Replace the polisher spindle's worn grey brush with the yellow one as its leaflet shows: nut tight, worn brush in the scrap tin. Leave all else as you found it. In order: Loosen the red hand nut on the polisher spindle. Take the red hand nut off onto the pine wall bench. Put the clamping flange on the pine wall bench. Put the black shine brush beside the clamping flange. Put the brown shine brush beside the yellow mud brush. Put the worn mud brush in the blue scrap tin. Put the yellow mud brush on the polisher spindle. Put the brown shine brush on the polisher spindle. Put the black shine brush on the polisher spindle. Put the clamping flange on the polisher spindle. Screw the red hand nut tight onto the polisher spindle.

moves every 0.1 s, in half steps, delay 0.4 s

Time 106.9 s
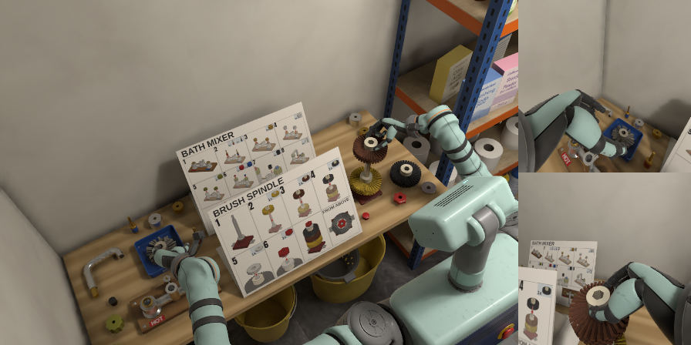C552 R558779487431565469459500591020t512516604i513560605m506538553e641810460 L420775405498566575600500502041t513498604i512424606m505463562e470743303

R503504499500510500500
R503506499500510500500
R503516499500506500500
R503526499
R503532499
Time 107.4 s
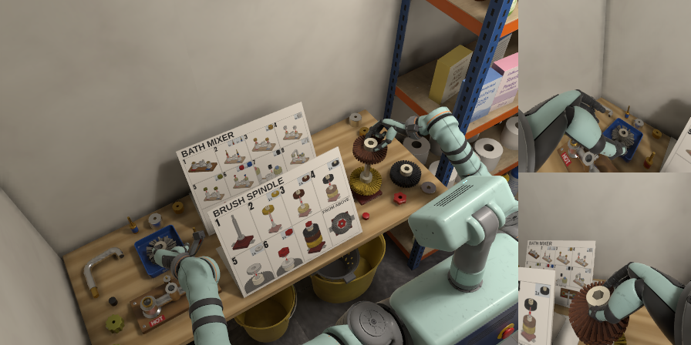C552 R558781487429565472463500593020t512516604i513560605m506538553e641811459 L420775405498566575600500502041t513498604i512424606m505463562e470743303

R503534499
R504536498t503519495e498530477
R504534498e497530476
R503540499e500528471
R503548499e503530466
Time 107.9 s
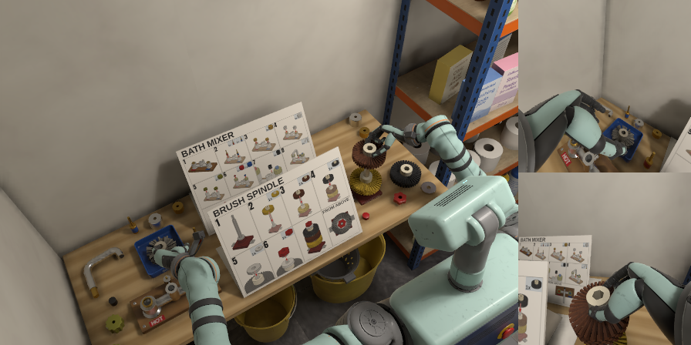C552 R558787488429565474466500594020t512516604i513560605m506538553e642815456 L420775405498566575600500502041t513498604i512424606m505463562e470743303

R504554498e503532463
R503554499e502532465
R503544499
R503530499
R503514499
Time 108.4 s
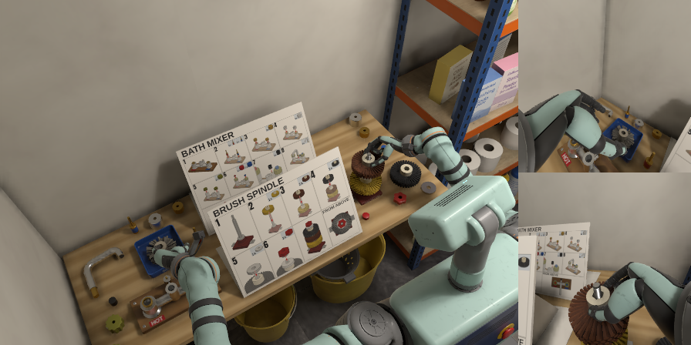C552 R558800487429565474466500594020t513517604i513560605m506538553e642823448 L420775405498566575600500502041t513498604i512424606m505463562e470743303

hold
hold
hold
R501498498t501514497i502485496
Rt500505499i500495499
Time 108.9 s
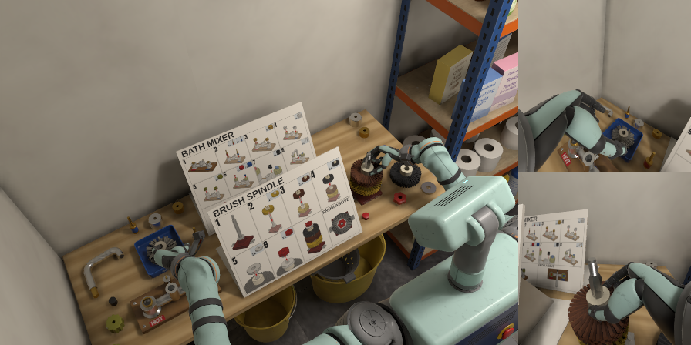C552 R558809487429565474466500594020t513516604i513560605m506538553e643829442 L420775405498566575600500502041t513498604i512424606m505463562e470743303

Rt500499500i500501500
R504498501t500499500i500501500
R511496502t500498500i500502500
R521492504t500498500i500502500
R532488509t500495500i500506500m500500501
R543488514t500492500i500509500m500499505
R560494518500502500500t500494500m500500505e535496497
R576502524501504498500m500500505e544498488
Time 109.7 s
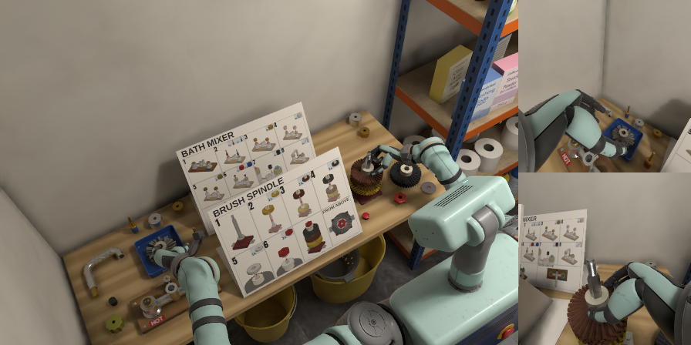C552 R560809488429565474466500594023t513514604i513563605m506538553e644828442 L419775405498566575600500502041t513498604i512424606m505463562e470743303

R582518525501508498500m500500505e547504476
R583534524499510497500e544510467
R581542522501510496500m500499503e539512463
R578542523501512496500e534510463
R577540522501512496500e530508465
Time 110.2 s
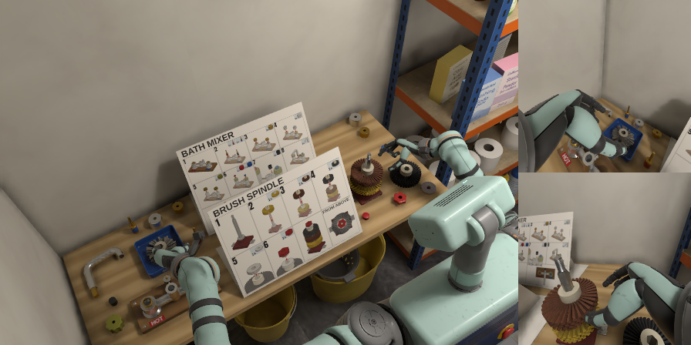C552 R575809493429566476468500595035t513507604i513572605m506537558e653827441 L420775405498566575600500502041t513498604i512424606m505463562e470743303

R573536520501510496500e525508469
R559528515501508498500e518506476
R541520510501506498500
R521510504
hold
